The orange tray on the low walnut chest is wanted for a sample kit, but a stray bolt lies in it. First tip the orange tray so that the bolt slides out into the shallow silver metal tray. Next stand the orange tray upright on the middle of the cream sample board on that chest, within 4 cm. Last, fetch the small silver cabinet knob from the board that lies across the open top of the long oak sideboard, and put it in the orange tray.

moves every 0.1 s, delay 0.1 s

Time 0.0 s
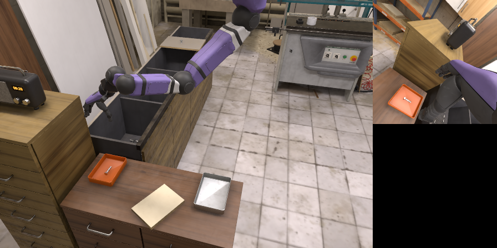C537 R405682498500600500404500527093t515490622i521603619m504605623r487605619l472601598e497647511

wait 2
Ri501500500r500493502l500498501
Ri502500500m501500500r500464501l501481507
Rm502500500r501442485l504457503
Rm502500500r503441464l509441481
Ri501500500r504464463l509454467
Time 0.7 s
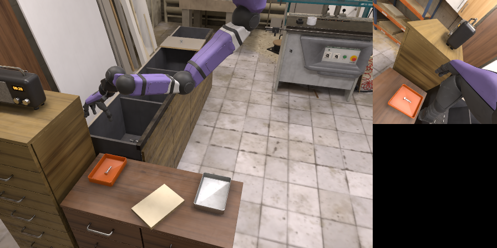C537 R405682498500600500404500527093t515490622i523603619m505605623r487568620l473579605e497647511

Rr502486474
Rr501498490l503495489
Rr501499495l501499498
Rl501499498 B500495500
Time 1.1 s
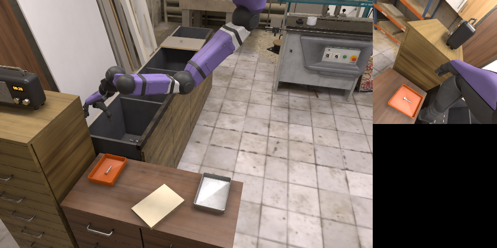C537 R405682498500600500404500527093t515490622i524603619m506605623r491532582l481534574e497647511

Rr500499497 B500482500
Rl501499498 B500467500
B500458500
Rl501500499 B500461500
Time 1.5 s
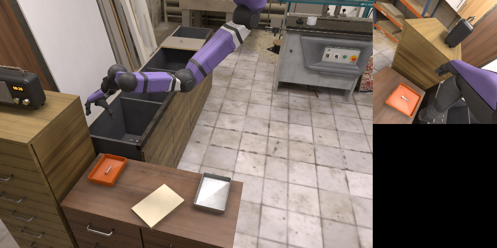C537 R407682504500600500404500527093t515490622i524603619m506605623r491532579l481532572e499647517

B500475500
hold
hold
hold
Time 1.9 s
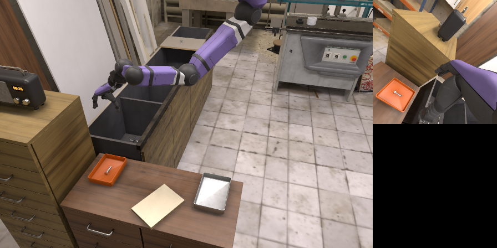C537 R410682516500600500404500527093t515490622i524603619m506605623r491532579l482532571e502648528

hold
hold
hold
hold
R500504500e500504500
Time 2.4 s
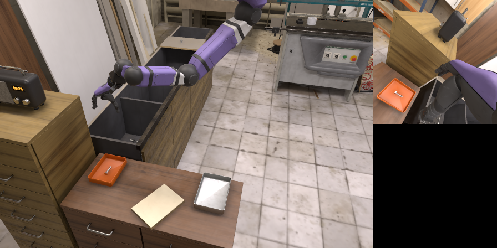C537 R410682515500600500404500527093t515490622i524603619m506605623r491532579l482532571e502647527

R500510500e500510500
R500518500e500518500
R500523500e501523500
R500529500e502527501
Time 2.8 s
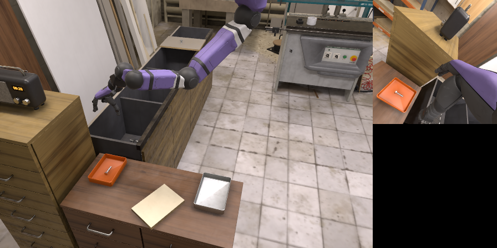C537 R410687515500600500404500527093t515490622i524603619m506605623r491532579l482532571e502651527

R500528500e502526501
R500525500e501524501
R500521500e500522500
R500522500e500522500
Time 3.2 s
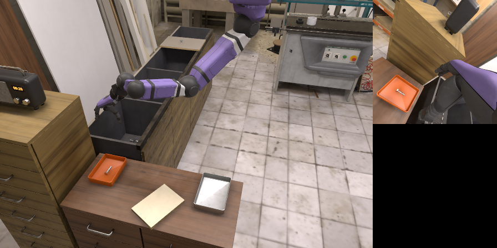C537 R410698515500600500404500527093t515490622i524603619m506605623r491532579l482532571e502662528

R500522500e500522500
R500522500e500522500
R500521500e500522500
R500521500e500522500
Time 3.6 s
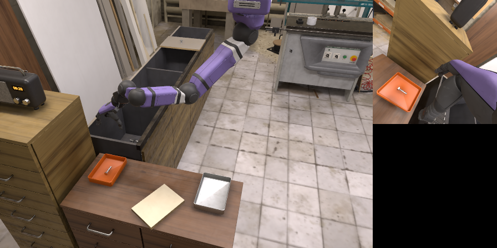C537 R410707515500600500404500527093t515490622i524603619m506605623r491532579l482532571e502671528

R500519500e499521499
R500515500e498518498
R500509500e498511499
hold
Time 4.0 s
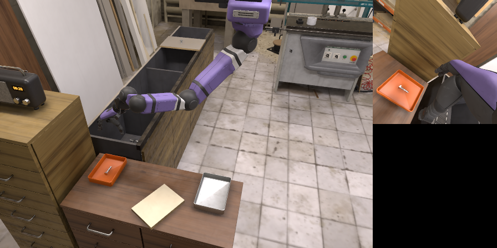C537 R410714515500600500404500527093t515490622i524603619m506605623r491532579l482532571e502679527

hold
R500500500
hold
Rt500501500m500499500
R500506498t500509500i500492502m500491500
R499516494t500512500i500490503m500488500
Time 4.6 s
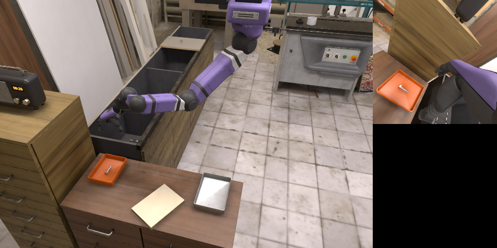C537 R410714515500600500404500527093t515490622i524603619m506605623r491532579l482532571e502680527

R500529489t500511500m500488500
R502540485501499500500t500511500i500491502m500488500
R505548482t500511500i500490501m500488500
R507552481500500500500t500510500i500489501m500488500
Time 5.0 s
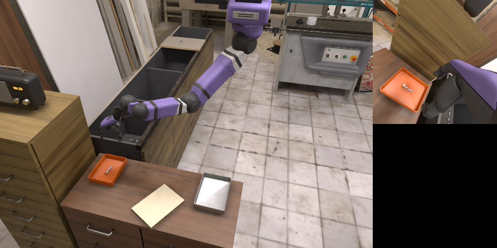C537 R410725511501600501404500527072t515504622i524592622m506590623r491532579l482532571e505684527

R507550482t500507500i500488500m500488500
R508546483499501501500t500505500i500489500m500495500
R508537487t500505500i500491500m500494500
R507528491498500501500t500506500
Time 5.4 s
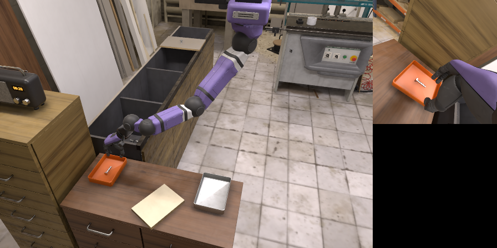C537 R412745504501600501404501527046t515515622i524577623m506576623r491532579l482532571e510689528

R503516494t500501500m500499500
Rt500506498i499494499m500494498r500499498l501500499
R500501499t500501500i500500499m500499500r500500499l501500500
Rt500505499i500498499m500498499r500500499
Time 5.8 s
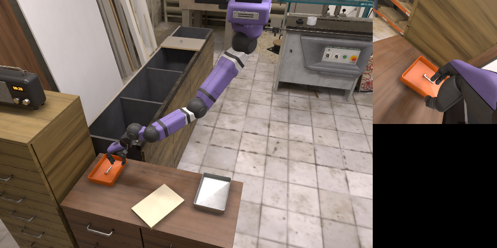C537 R414753501500600500404500527036t515520622i524571623m506572623r491531578l482532570e512691528

Rt500499501i500503501m500502501l500500501
R499505500t500504500i500501501m500499500
R499512500t501512498i499496500m500495499r500499496l501500497
R499521502t500501500i500501500m500501500r499500500l501501500
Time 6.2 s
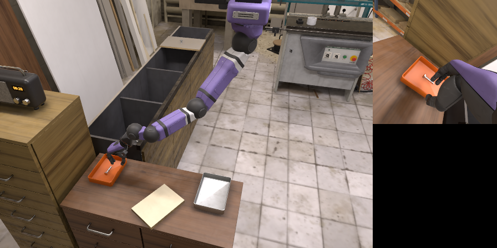C537 R414753501500600500404500527034t515523622i524571623m506571623r492532578l482532571e512691528

R499528502r500500501
R498529502t499494501
R498526502500501500500
R498520502l500500501
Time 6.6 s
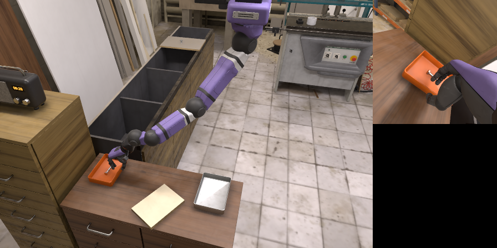C537 R414763502500600500404500527032t515524622i523572623m506571623r491531578l482532570e510690529

R499516501
R499510500
R500504500
hold
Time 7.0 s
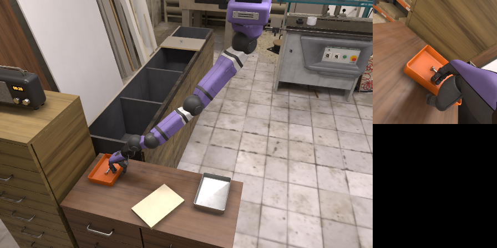C537 R413770502500600500404500528034t515523622i523572623m506572623r492531578l482532571e507687528

Rt500501500i500498500
Rt500505500i500493500m500496500
hold
Rt500505500i500492499m500496500
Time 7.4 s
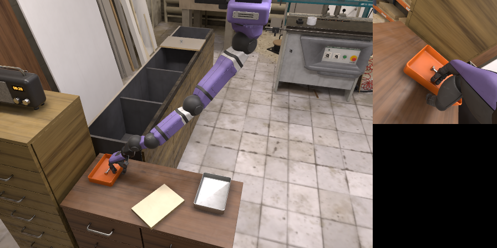C537 R413770502500600500404500528030t515525622i524569623m506571623r492531578l482532571e508687528

Rt500504500i500493499m500496500
Rt500504500m500496500
Rt500504500m500496500
Rt500504500i500498500m500496500
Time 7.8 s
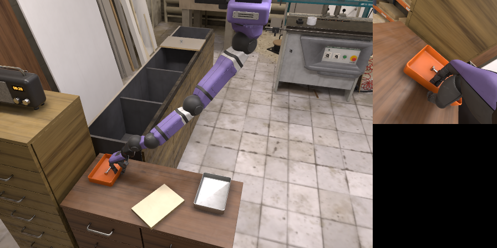C537 R413770502500600500404500528017t515531622i524560622m506565623r492531578l482532571e508687528

Rt500504500i500497499m500496500
Rt500504500i500496499m500496500
Rt500504500i500499500m500496500
Rt500504500i500502501m500496500
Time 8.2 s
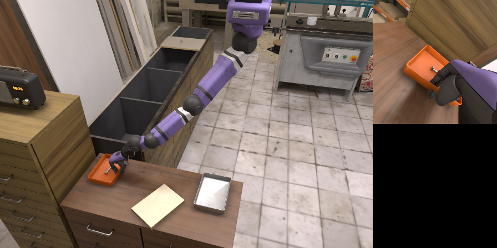C537 R413770502500600500404500528008t515536622i524557622m506560623r492531578l482532571e508687528

Rt499500500i500499500m500495500
Rt500499500i500496499m500495500
Rt500498500m500495500
Rt500501500m501500500
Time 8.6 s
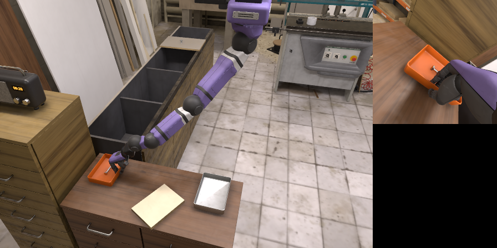C537 R413770502500600500404500528003t515537622i524556621m506554623r492531578l482532571e508687528

Rt502515494i499495498m500494496r500499497l501500498
Rt504527487i497489496m499488493r500499496l502499496
Rt505533481i496485494m498484490r500499496
Rt504531482r500499496l502499496
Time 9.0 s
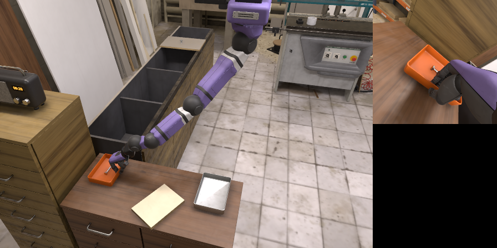C537 R413770502500600500404500528000t516540621i523553621m508553622r492531576l482532568e508687528

Rt504532482m497484491r500499496l501499496
Rr500499496l501499496
Rm499484491r500499496l501499496
Rr500499496l501500497
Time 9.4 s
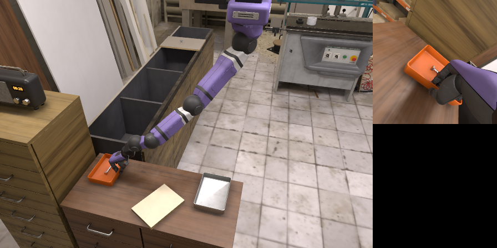C537 R413770502500600500404500528000t515540621i523552620m505552622r492530572l483530563e508687528

R500495500r500499496l501500497
R500486500r500499496
R502477499r500500496l500501498
R506471498
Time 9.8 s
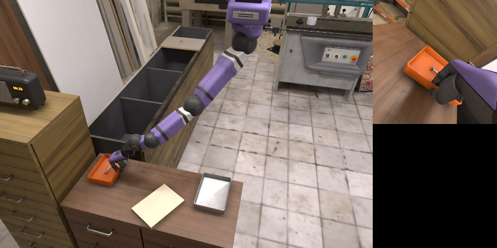C537 R413768502500600500404500528000t515540621i523552620m506552622r492528568l484530559e509689528

R508472497
R509478497r500500497
R506487498
R503494499
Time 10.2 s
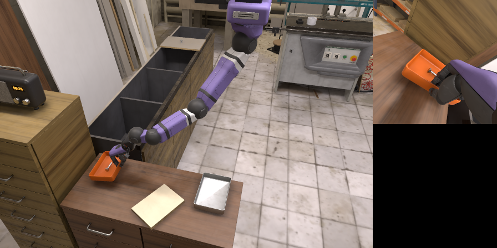C537 R416757501500600500404500528000t514540621i523552620m506553622r492529565l483531557e513693529

hold
Rt507531482m499482489
hold
R500500500
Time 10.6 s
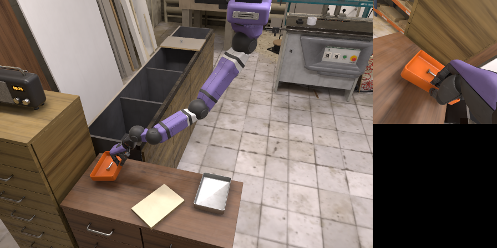C537 R417756501500600500404501528000t513540621i523552620m506553623r492528565l483531557e514693529

R501500499500499501500
R507499493497498501500
R516497487494496502500
R527495481491494502500
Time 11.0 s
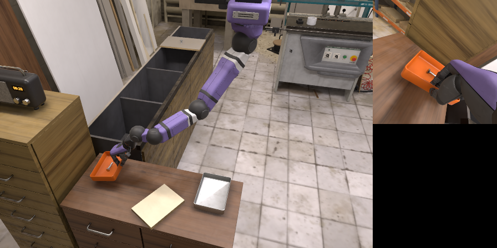C537 R418756500500600498404500527000t513540621i523552620m506553623r492528565l483531557e515694529

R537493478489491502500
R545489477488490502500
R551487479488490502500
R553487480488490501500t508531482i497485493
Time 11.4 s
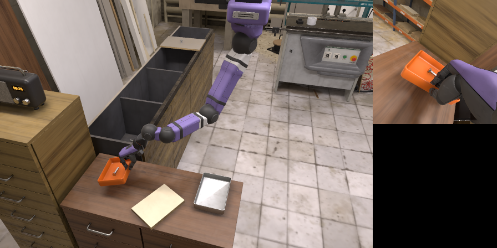C537 R432753491498599484401501516000t513540621i523552620m506553623r492528565l483531557e529706536

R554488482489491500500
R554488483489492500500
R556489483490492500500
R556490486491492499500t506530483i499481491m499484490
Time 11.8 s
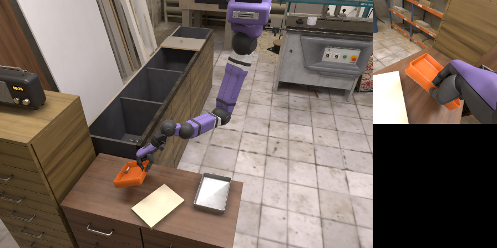C537 R454747483500595469400501503000t514541621i520554621m505552622r492528565l483531557e545715546

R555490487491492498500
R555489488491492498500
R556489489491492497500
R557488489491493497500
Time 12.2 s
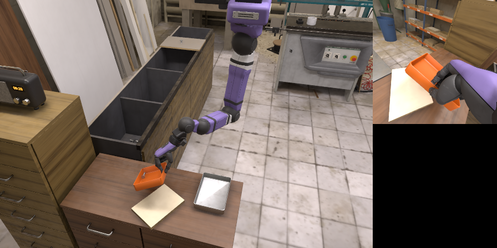C537 R477743477505590457400502492000t515541621i523554621m506552622r492528565l483531557e558719557

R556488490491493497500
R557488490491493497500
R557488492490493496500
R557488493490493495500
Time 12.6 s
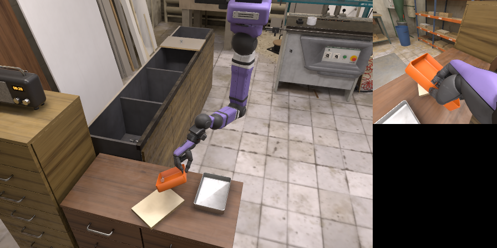C537 R500738473514584448402505482000t515541621i523554621m506552622r492528565l483531557e568720569

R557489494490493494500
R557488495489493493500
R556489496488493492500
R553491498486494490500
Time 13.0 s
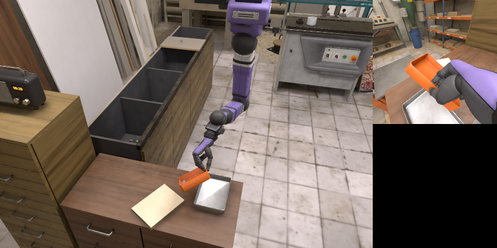C537 R524732470525575438404509472000t515541621i523554621m506551622r492528565l483531557e574719582

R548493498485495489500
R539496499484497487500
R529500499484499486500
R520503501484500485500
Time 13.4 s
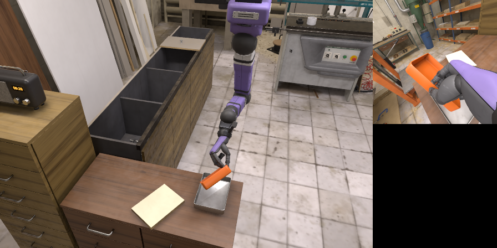C537 R544728470539556427408516463000t515541621i523554621m506551622r492528565l483531557e578716594

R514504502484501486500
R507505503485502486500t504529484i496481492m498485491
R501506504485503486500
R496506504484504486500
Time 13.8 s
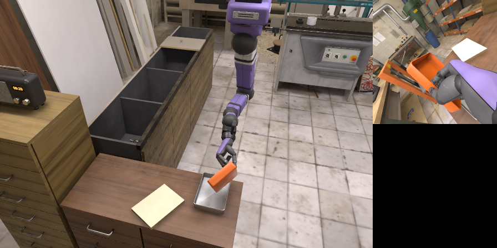C537 R550729470547530417412526460000t515541621i523554621m506551622r492528565l483531557e583713600

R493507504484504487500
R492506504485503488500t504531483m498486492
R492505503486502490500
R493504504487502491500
